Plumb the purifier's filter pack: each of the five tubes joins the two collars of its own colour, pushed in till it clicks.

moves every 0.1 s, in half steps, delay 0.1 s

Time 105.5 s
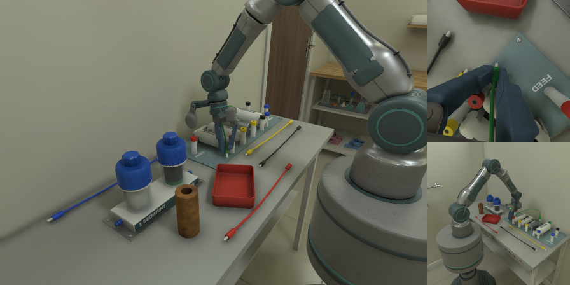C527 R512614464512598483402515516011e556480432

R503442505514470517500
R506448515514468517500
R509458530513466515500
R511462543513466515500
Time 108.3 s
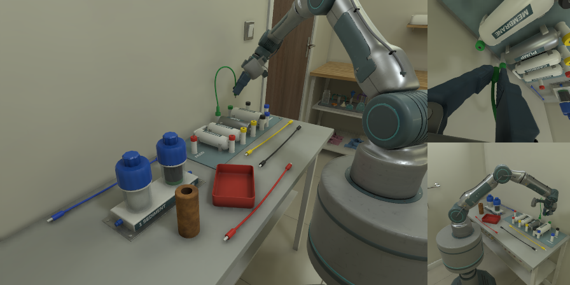C527 R526584543444582490508493401012e587493467

R496498501502494506500
hold
hold
hold
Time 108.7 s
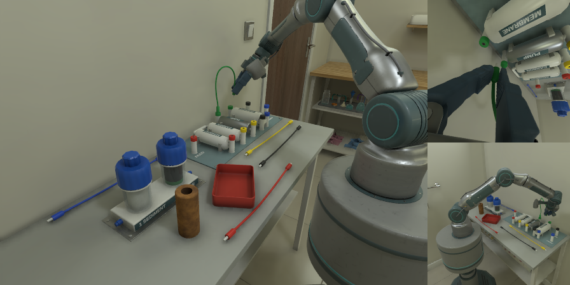C527 R526584544442580488513494401012e587494468

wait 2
R498498497
R497498495
hold
R498496497
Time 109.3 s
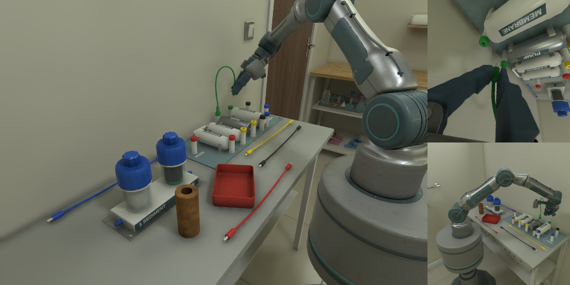C527 R525584543442580488513494401012e587494468

R499496498500498500500
hold
hold
R500502503
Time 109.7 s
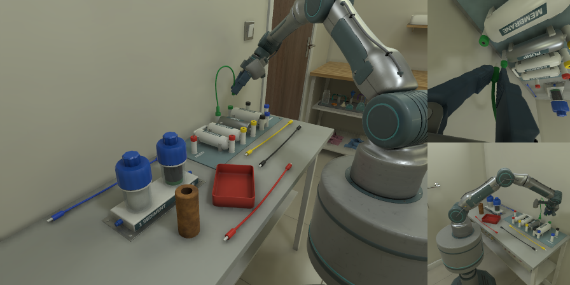C527 R525584544442580487514494401012e587495468

R499510513
R497522527497502500500
R494532536
R494536536
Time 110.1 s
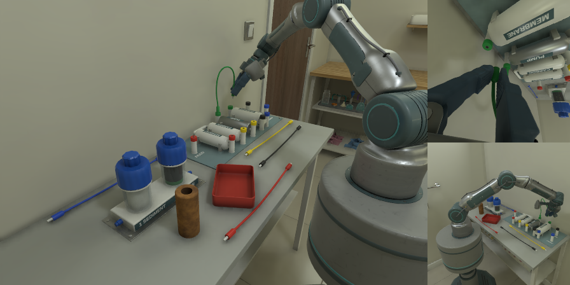C527 R524588549442580486513493401012e586502472

R495536531
R497528520
R497520510
hold
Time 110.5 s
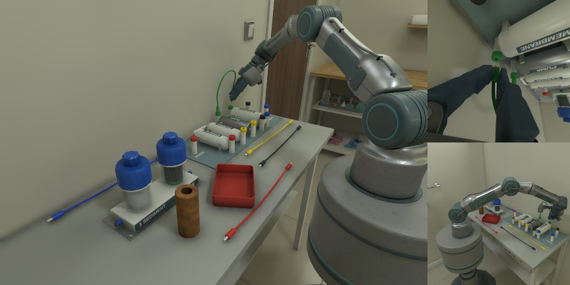C527 R524595554442580486513493401012e585510477

hold
hold
hold
hold
R498502497
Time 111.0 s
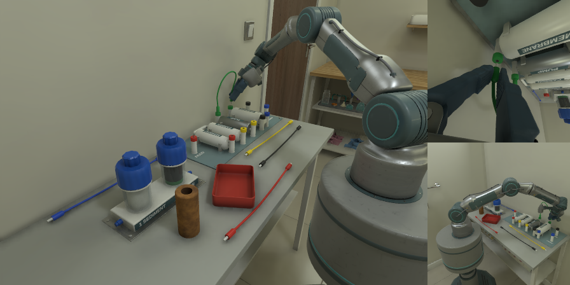C527 R524595554442580487513493401012e585510477

R497506495501500502500
R497508495
R498506497
R499506498
